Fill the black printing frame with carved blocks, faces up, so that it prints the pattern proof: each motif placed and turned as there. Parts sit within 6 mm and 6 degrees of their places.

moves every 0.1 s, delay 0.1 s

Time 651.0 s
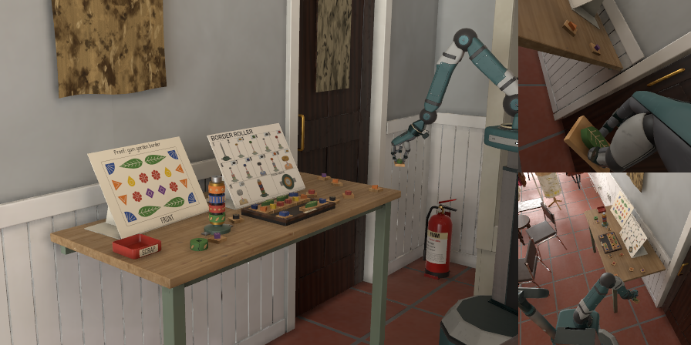C513 R655649958504598519402500520009t515529624i515562625m507545565e712515932

B500500557
B500500552
Rt502508498 B500500546
B500500540
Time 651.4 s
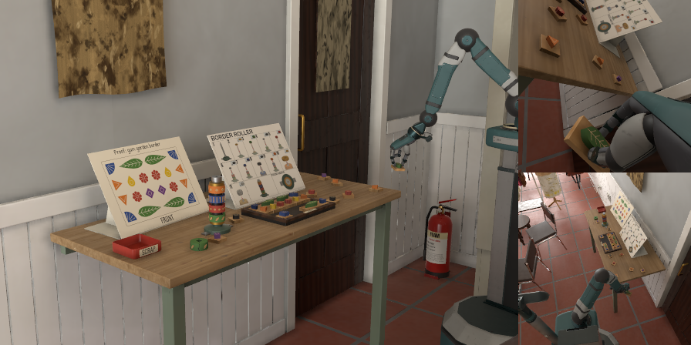C513 R649649936500598519400500502009t515529624i515562625m507545565e710515920

R500500500 B500500534
B500500528
R500499501 B500500521
B500500514
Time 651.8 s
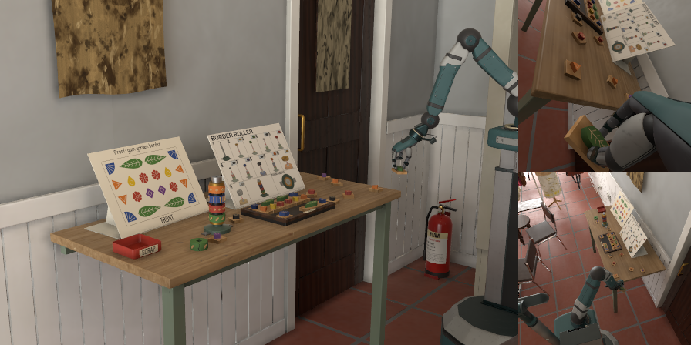C513 R647649921498598519400500491009t516529624i515562625m507545565e710515912

B500500508
hold
R500500500
hold
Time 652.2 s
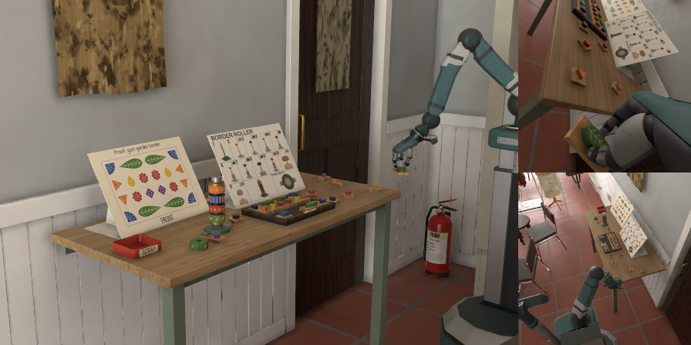C513 R647649919498598519401500489009t516529624i515562625m507545565e710515911

hold
B501500500
B504500500
B508500500
B513500500
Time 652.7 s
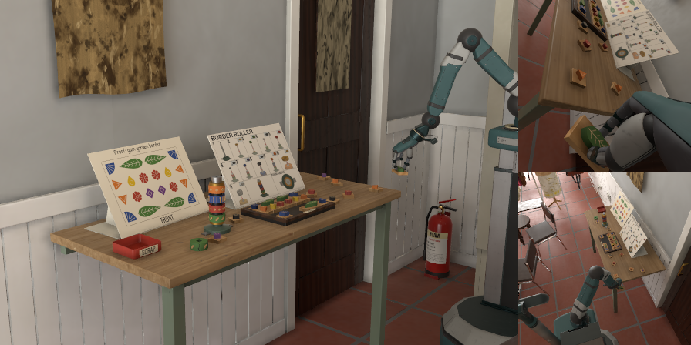C513 R647649918498598519401500489009t516529624i515562625m507545565e709515911

B518500500
B522500500
Rt500508498 B526500500
B531500500
